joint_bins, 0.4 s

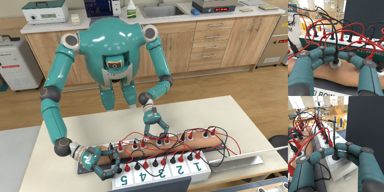R joints 74 43 -43 50 138 -41 8, 746 -127 113, 53 81 -24, 84 -55 -1, 3, tips 0 -12 130, 12 6 131, -12 10 132. L joints 51 20 -33 99 -27 -60 150, 668 81 103, 98 -1 -22, 0 -100 3, 5, tips 0 12 129, 12 -9 130, -12 -10 131. Torso joints 425. Base. Camera 1084 -121 780, -71 22 -67, 31 95 -1

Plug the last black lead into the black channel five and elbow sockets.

127 124 130 121 128 125 123 0 128 132 124 128 124 124 128 124 125 126 127 128 124 125 132 131 0 128 123 125 128 131 125 128 131 126 128 128 128 128
